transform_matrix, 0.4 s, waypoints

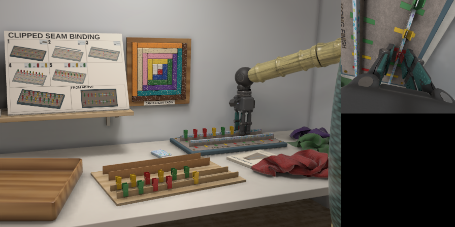R 964 -325 832, 1 -1 -100, 99 -10 1, 29. Base. Camera -306 699 1200, 87 -46 -19, -46 -89 2
matrix: 0.101 0.995 0.006 0.964 0.995 -0.101 -0.007 -0.325 -0.006 0.006 -1.000 0.832; gripper: 0.029
base: 0.000 0.000 0.000

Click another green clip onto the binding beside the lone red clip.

matrix: 0.101 0.995 0.007 0.963 0.995 -0.101 -0.008 -0.325 -0.008 0.007 -1.000 0.838; gripper: 0.028
